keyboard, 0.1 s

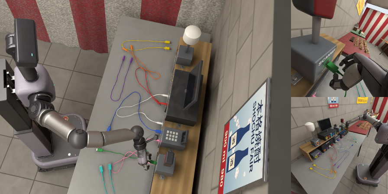R 135 1593 356, 47 88 -12, -18 -4 -98, 17, tips 14 19 90, 14 60 92, 5 37 62, -8 34 55. Base. Camera 1816, 6 91 42, 100 -7 0

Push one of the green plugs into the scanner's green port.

> f1 x6
